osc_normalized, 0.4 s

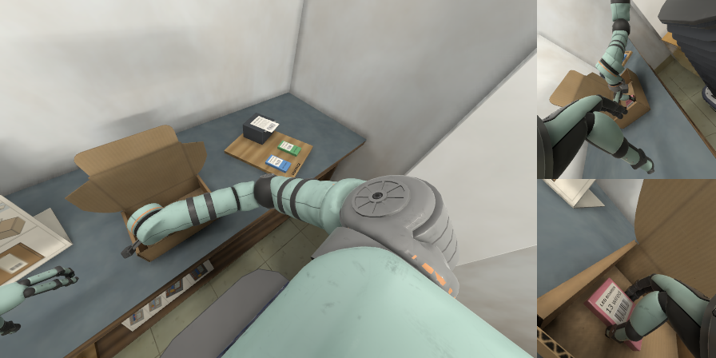R 484 23 16, 0 0 -100, 100 -3 0, 50, tips 13 8 104, 18 70 105, 3 71 105. L 378 225 163, 14 -1 -99, -27 96 -4, 78, tips 13 6 105, 17 -84 106, 4 -85 105. Base. Camera 101 -51 591, 43 -45 -79, -66 -75 7

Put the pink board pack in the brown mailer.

[-0.002, -0.004, 0.001, 0.000, 0.000, 0.000, 0.09, -0.003, -0.126, 0.018, -0.002, 0.080, 0.010, -0.001, 0.048, 0.009, 0.000, 0.000, 0.000, 0.000, 0.000, 0.000, -0.95, 0.000, 0.000, 0.000, 0.000, 0.000, 0.000, 0.000, 0.000, 0.000, 0.000, 0.000, 0.000]
